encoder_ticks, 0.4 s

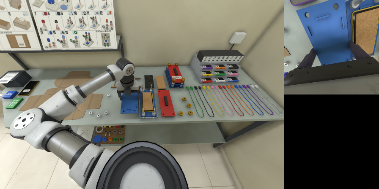R joints -72 87 84 122 89 96 128, 643 75 69, 1 -1 -100, 3 -100 1, 96. Torso joints 587. Base. Head 0 50. Camera 247 0 574, 64 0 -77, 0 -100 0
1233,3040,3008,3438,3064,3137,3500,96,587,0,0,2048,2050,2617

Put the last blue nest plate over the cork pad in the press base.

1299,3078,2957,3436,3004,3160,3430,86,587,0,0,2048,2052,2617
